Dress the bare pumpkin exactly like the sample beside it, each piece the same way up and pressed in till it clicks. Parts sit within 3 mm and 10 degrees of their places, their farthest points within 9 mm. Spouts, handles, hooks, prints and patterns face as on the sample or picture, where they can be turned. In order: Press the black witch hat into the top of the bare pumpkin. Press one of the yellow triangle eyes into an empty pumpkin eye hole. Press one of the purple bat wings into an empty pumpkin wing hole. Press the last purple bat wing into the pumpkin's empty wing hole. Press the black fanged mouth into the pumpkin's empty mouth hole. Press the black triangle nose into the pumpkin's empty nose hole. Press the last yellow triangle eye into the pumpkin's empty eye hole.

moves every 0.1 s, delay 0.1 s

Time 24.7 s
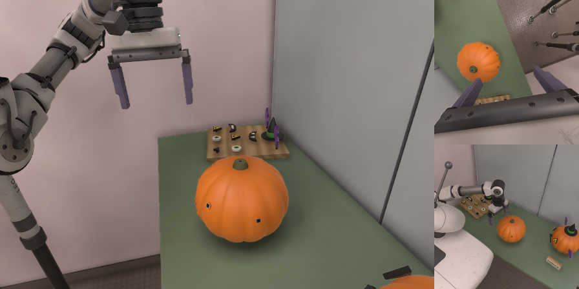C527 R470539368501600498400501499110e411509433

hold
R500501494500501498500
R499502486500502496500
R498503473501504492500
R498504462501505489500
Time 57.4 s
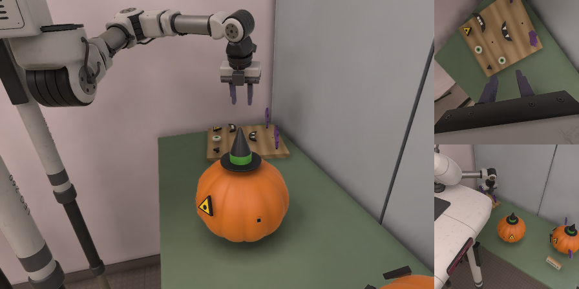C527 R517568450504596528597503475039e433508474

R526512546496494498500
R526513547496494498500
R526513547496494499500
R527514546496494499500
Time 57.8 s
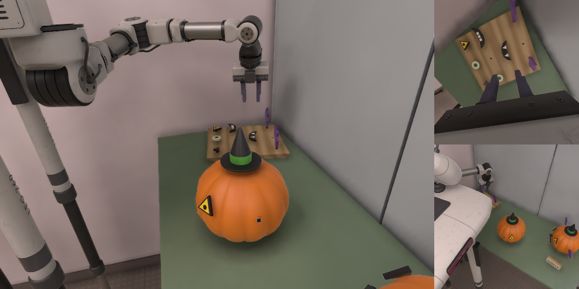C527 R527573470503598522599500484036e434514475

R527514545496494498500
R527515546497494498500
R527514546497494498500
R528515545497494498497
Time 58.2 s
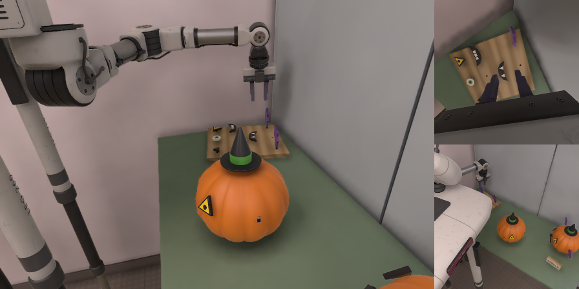C527 R538580491503599516600498494036e445521473

R526518542497495499500
R523520536498496499500
R516520523499497499500
R509518510
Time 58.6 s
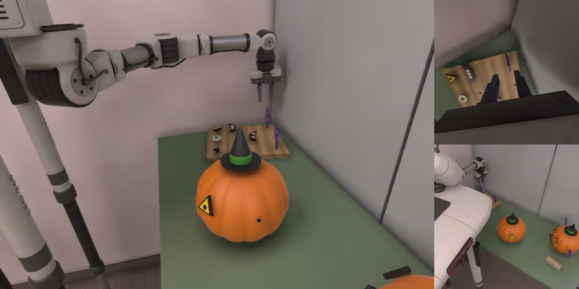C527 R546589506503599511600497501033e458527468

R504511501
hold
R501500499
hold
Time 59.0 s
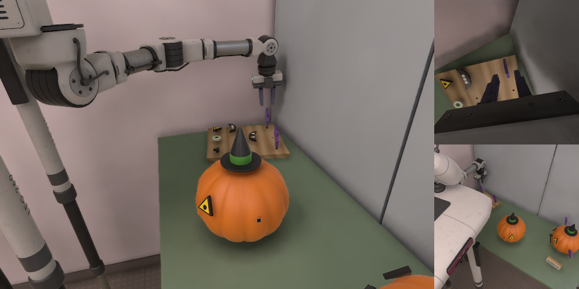C527 R546592507503599512600497501033e459529468

R500501500
R499509500
R498520499499499501500
R499531498
R501535497
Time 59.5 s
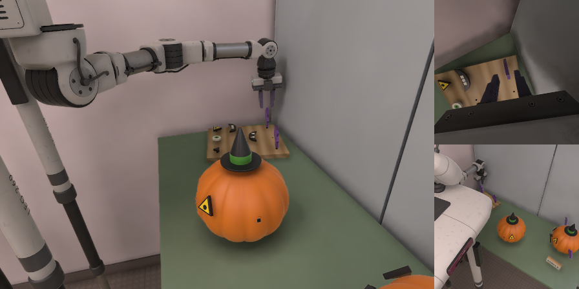C527 R546595507502599512600497501033e459531468

R501530497
R500522498
R500511499
hold
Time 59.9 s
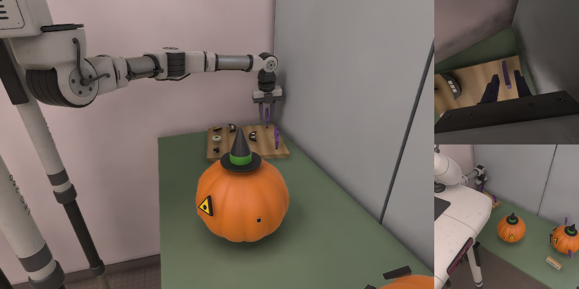C527 R546607506502599511600498502033e460537467

R500500500
R500500500500500500467
hold
hold
hold
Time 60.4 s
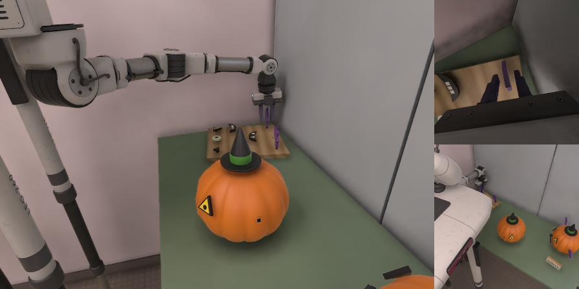C527 R546609505502599511600498502029e460537467

hold
hold
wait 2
R500491501
R499481502500501499500
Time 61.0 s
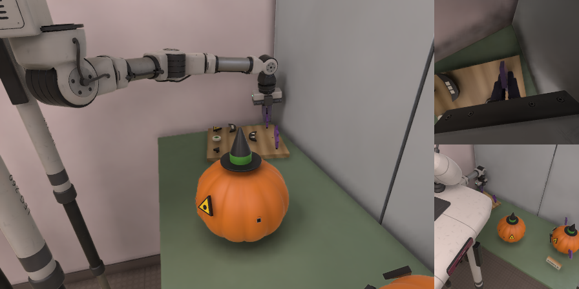C527 R546609505502599511600498502007e460537467

R497474498500504497500
R495475493501507494500
R494484488501510491500
R492494485501513489500
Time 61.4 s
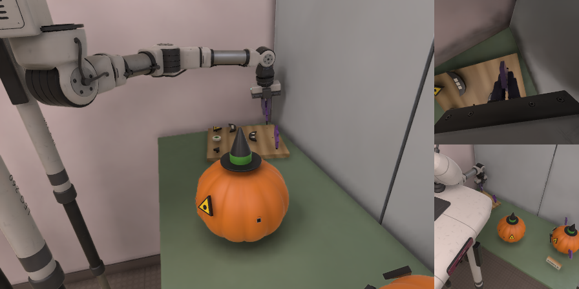C527 R545599504509599512600492495007e450533472

R492500482501514488500
R492500482501514488500
R493499481501514488500
R493499482501513488500
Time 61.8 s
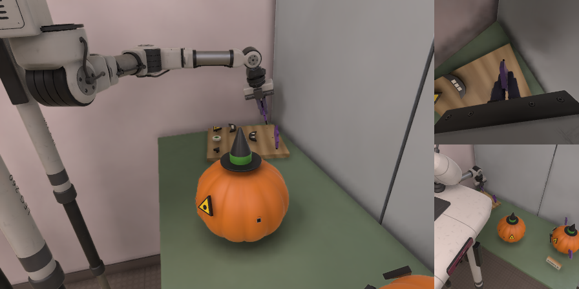C527 R542598498525596511595478478007e438535476

R492499482501513488500
R492500483501513489500
R494499486501511490500
R496499489501508493500
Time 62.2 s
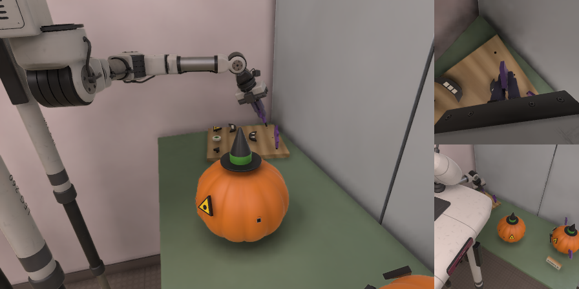C527 R539598490544590506582462458007e421541478

R498499494501504496500
hold
hold
hold
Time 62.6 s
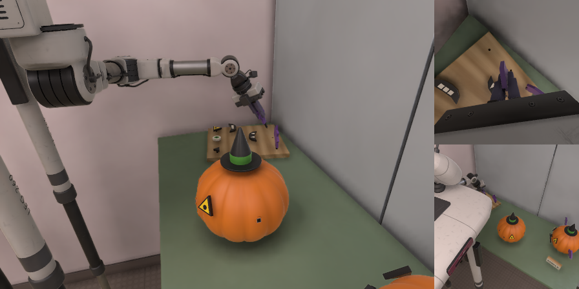C527 R539598488549587504578458453007e418542478

hold
R498500497500503498500
R496500493500506495500
R494499488501509492500
R493498484502512489500
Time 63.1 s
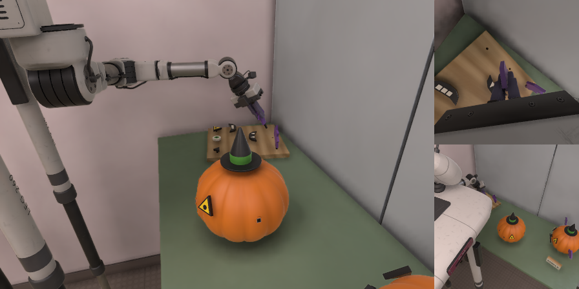C527 R538598486553585502574455449007e416543477

R492498481502514488500
R491498481501515488500
R490498480501515488500
R490498481502514487500
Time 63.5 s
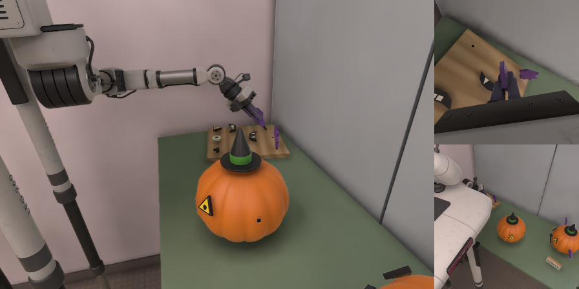C527 R534597477567574490551445433007e403553474

R490498480502514487500
R490498480502514487500
R490498480502514488500
R490499481502515488500
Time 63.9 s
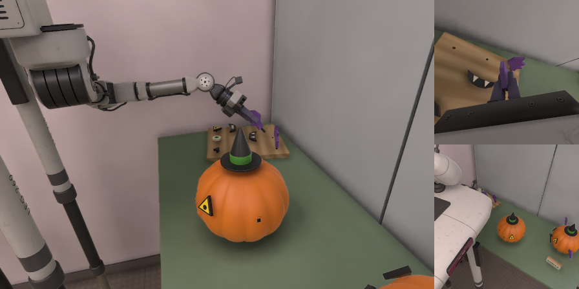C527 R531596470575562480529441425007e396560471

R490498481502515488500
R490498481502515487500
R489498480502514487500
R489498480502514488500
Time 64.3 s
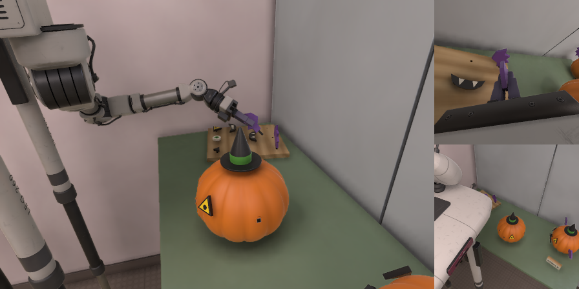C527 R527596461579549464501440420007e391571464

R489498480502515488500
R489498481502515488500
R489498481502515487500
R488498480502514487500
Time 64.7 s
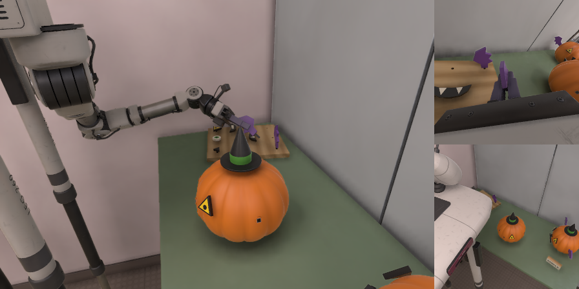C527 R522595452577535447471445421007e390584455

R488499480502514488500
R487499480502515488500
R487499480502515488500
R487499480502515488500
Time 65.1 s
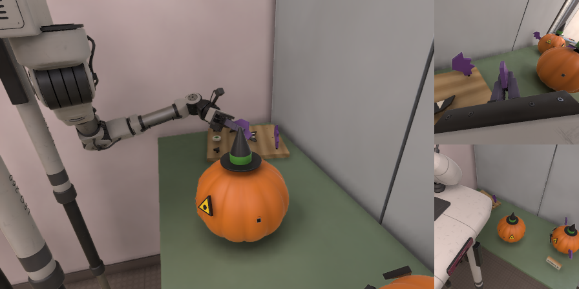C527 R517594444571524434449454428007e390589451

R487499480502515488500
R487499480502515488500
R487499480502515487500
R487500480502515487500
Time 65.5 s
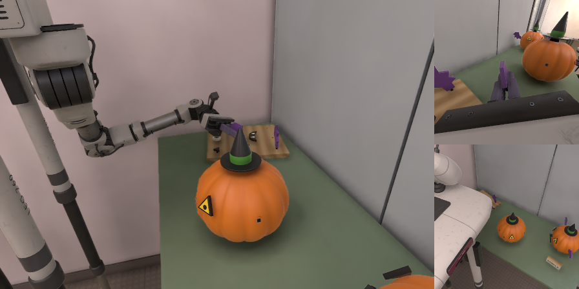C527 R511593435557514419425469442007e394595446

R487500480502515488500
R486500480502515488500
R486499481502514488500
R486500481502514488500
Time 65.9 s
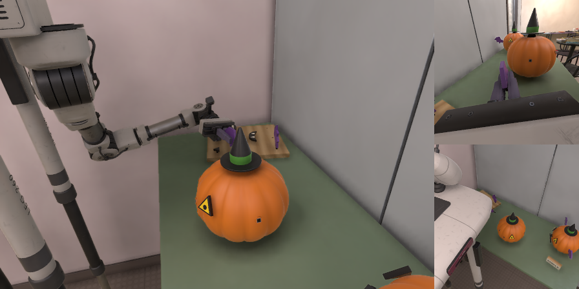C527 R506593428543508410412483456007e397597445

R487500480502514488500
R488500480502513489500
R491500479501509493500
R495500481500505497500
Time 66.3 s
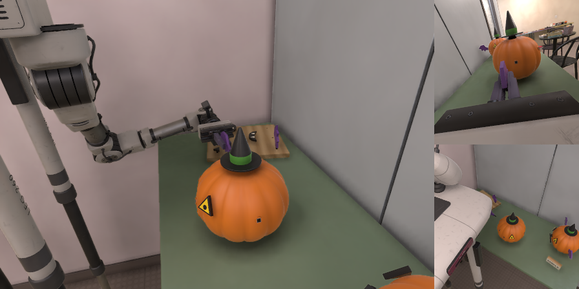C527 R501593418526504403403499474007e400599444

R498500488500502499500
R500500496
hold
R500500500
R499499499
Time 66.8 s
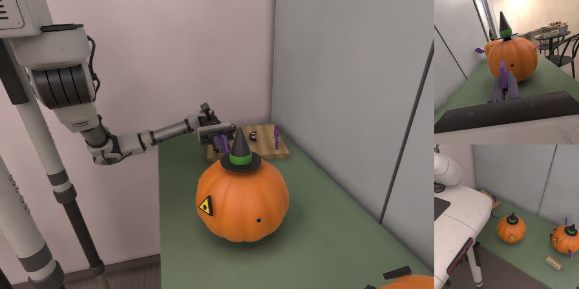C527 R501593415524504403403500476007e400600443

R496498496500501501500
R494497493
R493497490500502501500
R495498489
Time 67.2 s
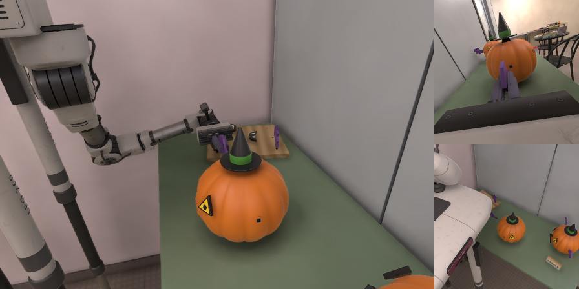C527 R499592413523504403403499477007e399600442

R498500490
R500501491
R501501492
R502502492
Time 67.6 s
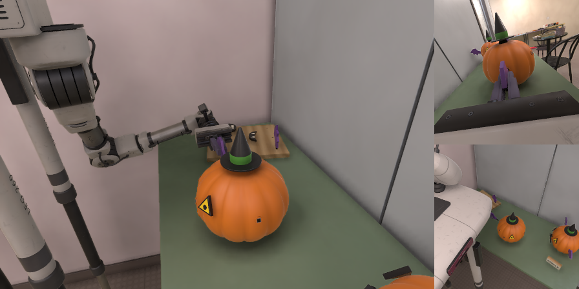C527 R498592409522504403402499478007e398601441

R502503490
R502503488
R502504487
R502503488500501501500
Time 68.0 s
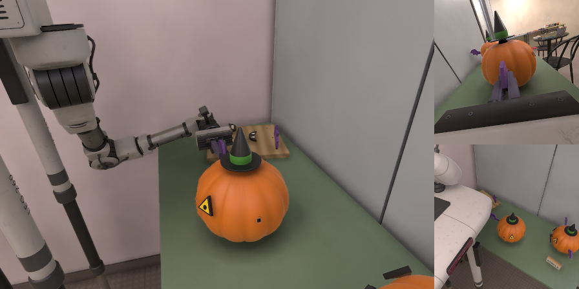C527 R499593405522504403403499477007e398602439

R502503489
R502503490
R502503490500500500500
hold
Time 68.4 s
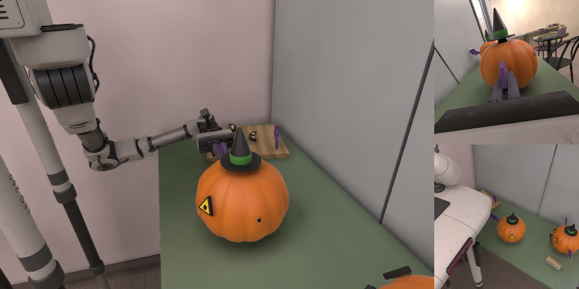C527 R500594403522504403403499478007e399603438

hold
hold
hold
R500501498
R499500501500500500518
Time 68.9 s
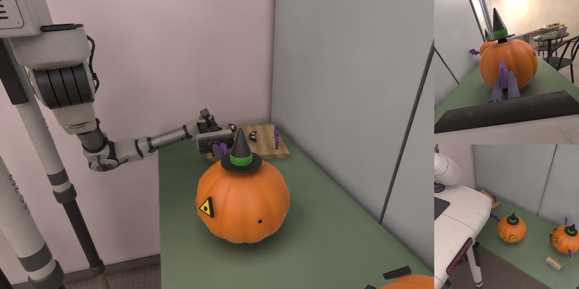C527 R500594402522504403403499478007e399603438

R499500501
R499500501
hold
hold
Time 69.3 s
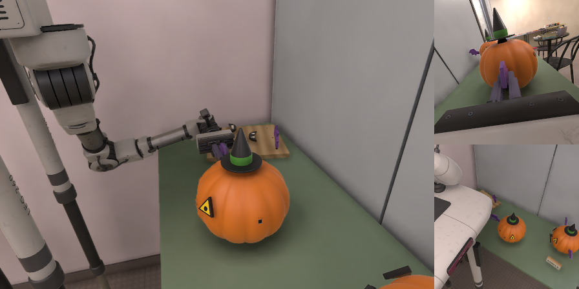C527 R499594402522504403403499478024e398603438

hold
hold
hold
R499500510
R496499520
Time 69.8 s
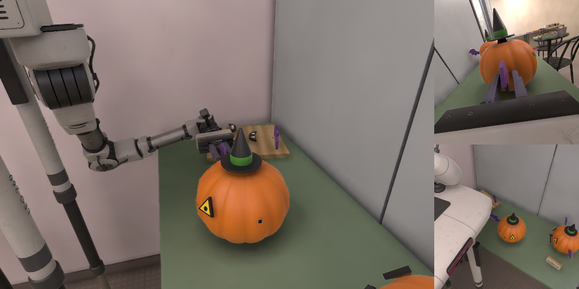C527 R499594403522504403403499478025e398603438

R494498531501500500500
R493497538502500500500
R498493544506501501500
R504490545512502501503
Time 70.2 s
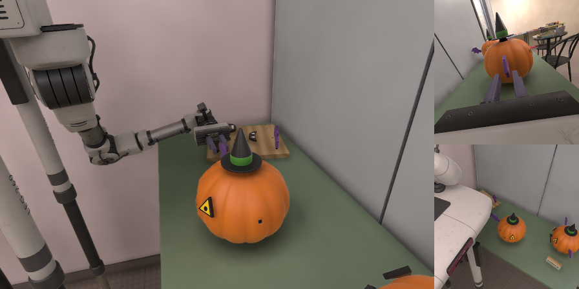C527 R497592419522508403403499478025e398597445

R513488540516503502500
R520490533517503502504
R526492527518504502500
R529494525518504501500
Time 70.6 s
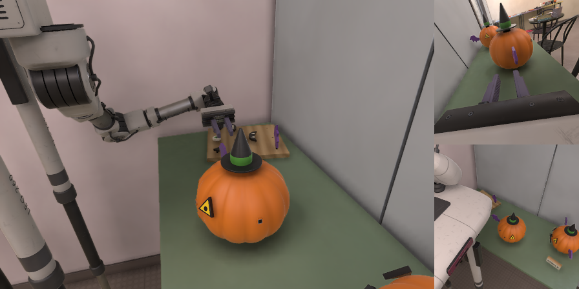C527 R504588434517531406401500483029e408582461

R532495523518503501500
R533497521518502501500
R535498520519503502500
R536499519519503502503
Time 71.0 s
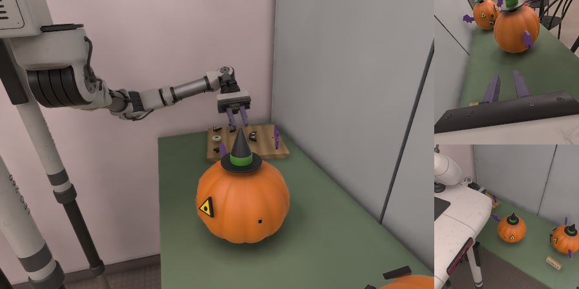C527 R515586442512551415401502487029e419571469

R538500518518503501500
R539500518518503501500
R539500517518503502500
R539501517519503502500
